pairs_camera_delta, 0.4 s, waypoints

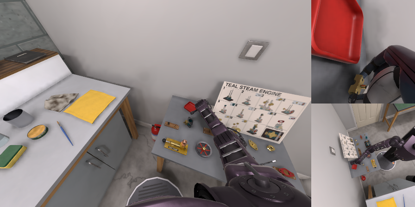R 370 36 812, 59 51 63, -4 -76 65, 17, tips 12 18 104, 13 58 105, 6 37 58, -8 34 52, -17 33 47. Base. Camera 650, 0 -66 -75

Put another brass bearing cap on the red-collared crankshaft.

position x=+0 y=-16 z=-17 rotation rx=+0.1 ry=+0.0 rz=+0.0 grip=-15 thumb thumb_x=+1 thumb_y=+11 thumb_z=-2 index index_x=+1 index_y=-11 index_z=-3 middle middle_x=+0 middle_y=+0 middle_z=-4 ring ring_x=+0 ring_y=+0 ring_z=-2 little little_x=+0 little_y=+0 little_z=-2 | base forward=+0 left=+0 turn_left=+0.0
